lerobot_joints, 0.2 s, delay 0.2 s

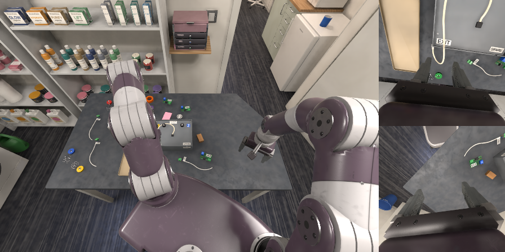R joints -22 25 22 106 0 27 22, 397 -52 287, 0 0 -100, 0 100 0, 94. L joints 49 36 41 103 10 0 150, 259 417 150, 1 2 -100, 48 -87 -1, 51. Torso joints 887. Base. Camera 3 38 950, 48 28 -83, 51 -86 0
{"right_j1.pos": -21.9, "right_j2.pos": 25.3, "right_j3.pos": 21.8, "right_j4.pos": 105.7, "right_j5.pos": -0.1, "right_j6.pos": 27.2, "right_j7.pos": 22.0, "right_grip.pos": 100, "left_j1.pos": 49.0, "left_j2.pos": 35.6, "left_j3.pos": 40.5, "left_j4.pos": 102.5, "left_j5.pos": 9.8, "left_j6.pos": 0.0, "left_j7.pos": 150.2, "left_grip.pos": 54, "t1.pos": 886.9, "forward.pos": 0.0, "left.pos": 0.0, "turn_left.pos": 0.0}

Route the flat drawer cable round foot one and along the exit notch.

{"right_j1.pos": -22.0, "right_j2.pos": 24.8, "right_j3.pos": 23.2, "right_j4.pos": 104.8, "right_j5.pos": -0.1, "right_j6.pos": 27.3, "right_j7.pos": 22.0, "right_grip.pos": 100, "left_j1.pos": 48.8, "left_j2.pos": 33.1, "left_j3.pos": 26.7, "left_j4.pos": 115.8, "left_j5.pos": -2.1, "left_j6.pos": 3.8, "left_j7.pos": 162.2, "left_grip.pos": 60, "t1.pos": 887.8, "forward.pos": 0.1, "left.pos": -0.1, "turn_left.pos": 0.0}
